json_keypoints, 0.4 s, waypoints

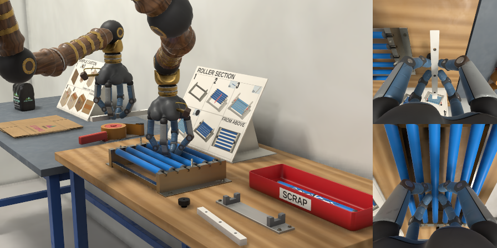R 611 158 67, 1 0 -100, -70 71 -1, 26, tips 0 -23 177, 22 2 177, 2 23 177, -22 -2 176. L 572 461 141, 0 0 -100, -71 70 0, 26, tips 0 22 177, 23 0 177, 0 -23 177, -22 0 177. Base. Camera -309 -1430 582, 51 83 -23, 85 -53 -2
{"right": {"points": [610.3, 157.9, 186.8, 627.5, 141.4, 67.0, 595.2, 174.1, 66.7], "thumb": [0.0, -23.1, 177.1], "index": [22.4, 2.0, 177.1], "middle": [2.2, 22.5, 176.7], "ring": [-21.7, -1.8, 176.5]}, "left": {"points": [572.4, 460.8, 260.6, 555.6, 476.6, 140.7, 588.2, 444.5, 140.6], "thumb": [0.0, 22.3, 177.3], "index": [23.0, -0.5, 176.9], "middle": [0.3, -23.1, 177.1], "ring": [-22.2, 0.1, 177.2]}, "base": [0.0, 0.0, 0.000]}

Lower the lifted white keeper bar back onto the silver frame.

{"right": {"points": [610.9, 158.3, 212.1, 630.3, 138.6, 92.2, 592.0, 177.3, 92.0], "thumb": [0.0, -27.3, 178.1], "index": [27.4, 0.6, 178.0], "middle": [0.8, 27.7, 177.7], "ring": [-26.9, -0.7, 177.5]}, "left": {"points": [572.4, 460.8, 260.9, 560.9, 471.2, 140.9, 582.9, 449.6, 140.9], "thumb": [1.0, 14.4, 173.4], "index": [15.8, 6.5, 173.1], "middle": [-6.2, -14.9, 173.0], "ring": [-13.5, -6.9, 172.5]}, "base": [0.7, -0.5, 0.000]}
